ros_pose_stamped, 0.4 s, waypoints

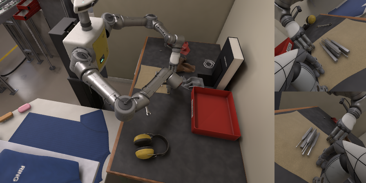R 621 -85 937, 0 0 -100, -1 100 0, 30, tips 15 28 134, 25 73 135, 6 74 135, -11 74 131. L 622 112 937, 0 0 -100, -1 100 0, 30, tips 15 -27 134, 25 -73 135, 6 -73 135, -11 -75 131. Base. Camera 561 -837 1820, -14 61 -78, 98 21 -1
right_pose: {position: {x: 0.6211, y: -0.0855, z: 0.9372}, orientation: {x: 0.007, y: -1.000, z: 0.001, w: 0.001}}
right_gripper: {position: 0.0295}
right_thumb: {thumb_x: 0.0149, thumb_y: 0.0279, thumb_z: 0.1337}
right_index: {index_x: 0.0246, index_y: 0.0734, index_z: 0.1353}
right_middle: {middle_x: 0.0065, middle_y: 0.0739, middle_z: 0.1351}
right_ring: {ring_x: -0.0114, ring_y: 0.0741, ring_z: 0.1313}
left_pose: {position: {x: 0.6216, y: 0.1117, z: 0.9371}, orientation: {x: -0.006, y: 1.000, z: -0.001, w: 0.001}}
left_gripper: {position: 0.0297}
left_thumb: {thumb_x: 0.0147, thumb_y: -0.0272, thumb_z: 0.1344}
left_index: {index_x: 0.0247, index_y: -0.0729, index_z: 0.1354}
left_middle: {middle_x: 0.0064, middle_y: -0.0734, middle_z: 0.1353}
left_ring: {ring_x: -0.0112, ring_y: -0.0746, ring_z: 0.1313}
base: {forward: 0.0000, left: 0.0000, turn_left: 0.000}

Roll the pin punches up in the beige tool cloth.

right_pose: {position: {x: 0.6204, y: -0.0860, z: 0.9331}, orientation: {x: 0.006, y: -1.000, z: 0.001, w: 0.001}}
right_gripper: {position: 0.0296}
right_thumb: {thumb_x: 0.0147, thumb_y: 0.0279, thumb_z: 0.1337}
right_index: {index_x: 0.0246, index_y: 0.0735, index_z: 0.1353}
right_middle: {middle_x: 0.0065, middle_y: 0.0743, middle_z: 0.1351}
right_ring: {ring_x: -0.0114, ring_y: 0.0740, ring_z: 0.1313}
left_pose: {position: {x: 0.6206, y: 0.1123, z: 0.9334}, orientation: {x: -0.006, y: 1.000, z: -0.001, w: 0.001}}
left_gripper: {position: 0.0296}
left_thumb: {thumb_x: 0.0146, thumb_y: -0.0275, thumb_z: 0.1344}
left_index: {index_x: 0.0247, index_y: -0.0733, index_z: 0.1356}
left_middle: {middle_x: 0.0064, middle_y: -0.0735, middle_z: 0.1354}
base: {forward: 0.0001, left: 0.0000, turn_left: 0.000}
